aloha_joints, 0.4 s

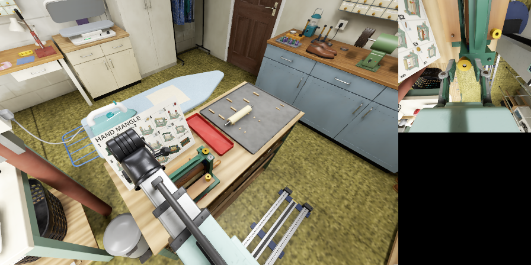R joints -94 107 46 46 0 -107 94, 17 526 216, 0 0 -100, -1 -100 0, 39. Torso joints 642. Base. Head 50 50. Camera 4 229 778, 41 49 -77, 77 -64 0
[-1.635, 1.868, 0.046, 0.046, -0.003, -1.868, 1.640, 0.41, 0.642, 0.000, 0.000, 0.000, 0.874, 0.874]

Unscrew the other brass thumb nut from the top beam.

[-1.634, 1.867, 0.046, 0.046, 0.000, -1.870, 2.771, 0.41, 0.642, 0.000, 0.000, 0.000, 0.874, 0.874]
